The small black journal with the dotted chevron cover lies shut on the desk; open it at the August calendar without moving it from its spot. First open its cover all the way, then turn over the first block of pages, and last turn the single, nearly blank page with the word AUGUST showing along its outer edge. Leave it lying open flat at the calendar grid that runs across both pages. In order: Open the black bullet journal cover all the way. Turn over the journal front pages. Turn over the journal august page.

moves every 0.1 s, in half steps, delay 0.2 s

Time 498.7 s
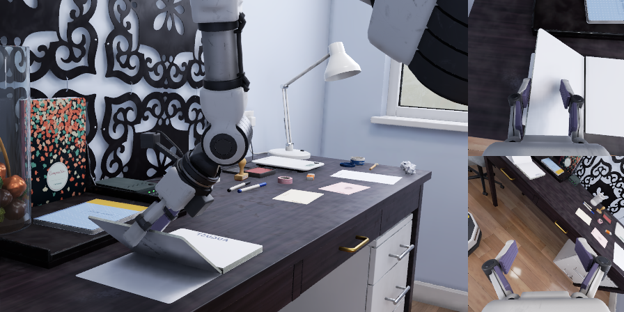C509 R663525549414551509484458589096e710450481 L466567478442576527544501590051e493452438

L493526485501500498497
L487502476500500500518
L489470482500500500500
L499450496
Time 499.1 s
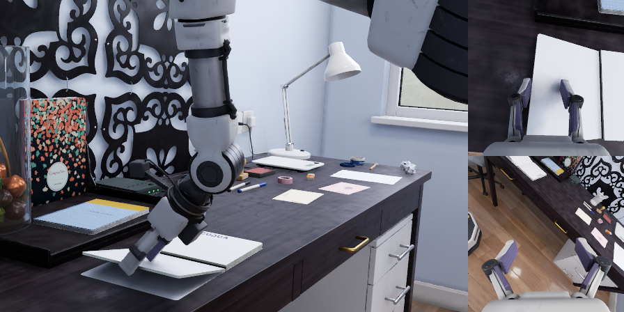C509 R663525549414551509484458589096e710450481 L465577476445578531542493591051e489460438

L517452525496496501500
L531462551491490501500
L545474573489488502500
L552482583489486502500
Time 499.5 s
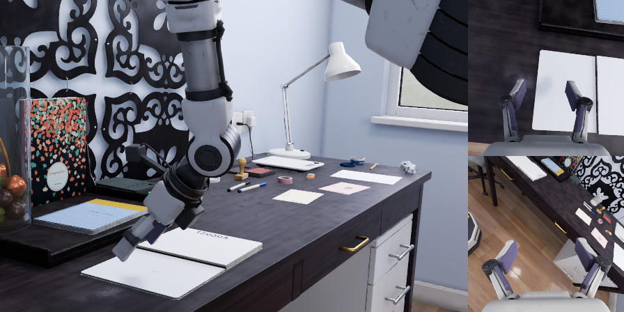C509 R662525549415551509484458589096e710450481 L464570475445578530541494591070e489453434

R501498496 L553490584489486501500
L552498583489486501500
L552504582489488501500
L553508584489488501500
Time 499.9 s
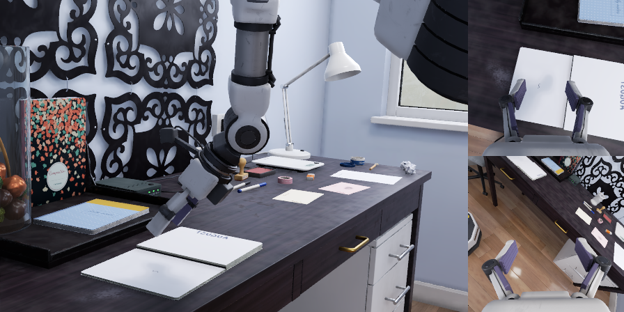C509 R663525550415551509484458589096e710450481 L473566490441579519533502594070e513451451

L552514583489486501500
L552518583489486501500
L550520581490488499500
L547522578492488499500
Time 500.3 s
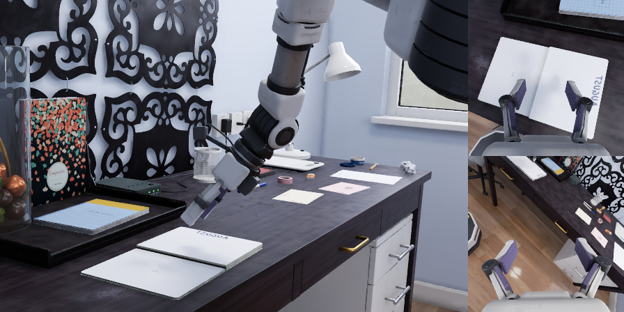C509 R663525549415551509484458589096e710449481 L486568511439579504522511597070e530462462

L541524565494490500500
L532522549496492501500
L515510524497496501500
L501502503
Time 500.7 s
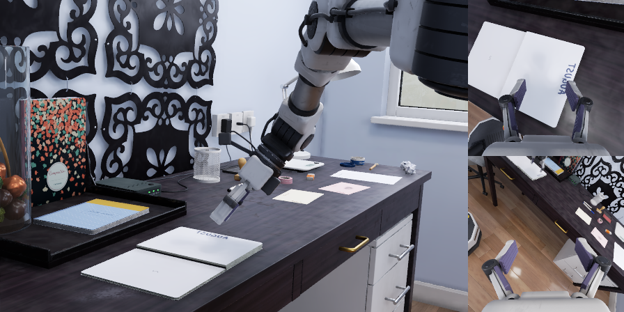C509 R663525549415551509484458589096e710449480 L496572527439579494514518597070e539484467

hold
hold
hold
hold
